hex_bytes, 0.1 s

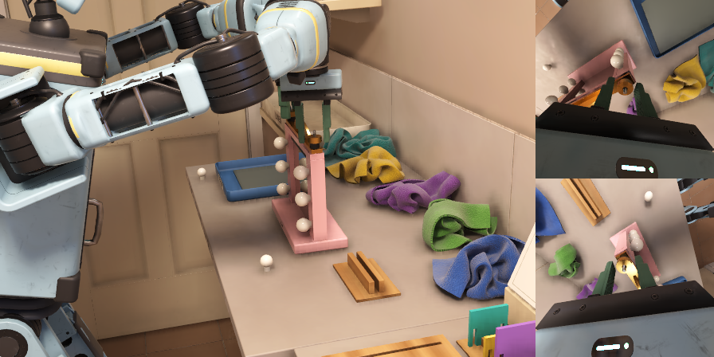R 66 351 1215, 1 100 0, -99 1 13, 36. L 29 352 1428, 0 100 0, 54 0 84, 35. Base. Camera 586, -2 33 94, 100 6 0

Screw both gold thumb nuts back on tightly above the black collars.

8008008008037FB543ACC7FE7FF7FC7FE80252AAD6800800800
